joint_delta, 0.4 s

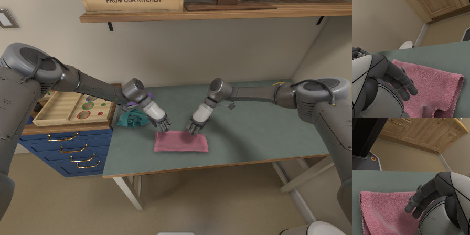R joints 75 42 -99 65 -40 67 59, 609 -112 855, 8 7 -99, -71 70 0, 39, tips 14 23 134, 25 78 135, 6 78 136, -12 79 131. L joints 89 39 -127 73 -7 48 50, 623 87 859, 10 -9 -99, 55 83 -1, 39, tips 14 -23 134, 25 -78 135, 7 -79 135, -11 -79 131. Torso joints 743. Base. Head 0 46. Camera 138 0 1442, 69 0 -72, 0 -100 0

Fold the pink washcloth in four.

R477566528565535435579504t500498500i500502500m500502500r500503500 L514615532637506385542502t500501500i500498500m500500500r500499500 B500500500
